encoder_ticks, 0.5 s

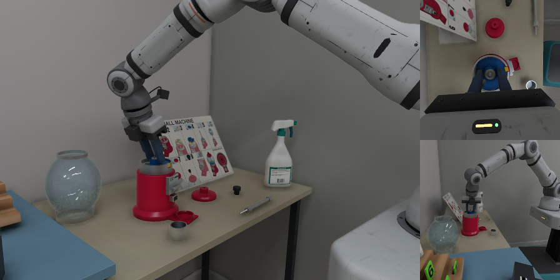R joints -19 51 74 -28 61 113, 703 123 157, 8 -40 -91, -98 -19 -1, 31. Torso joints 377. Camera -30 579 372, 73 -65 -19, -66 -75 3
1834,2629,2890,1732,2744,3331,31,377

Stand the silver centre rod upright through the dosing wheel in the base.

1835,2620,2896,1734,2741,3330,46,377
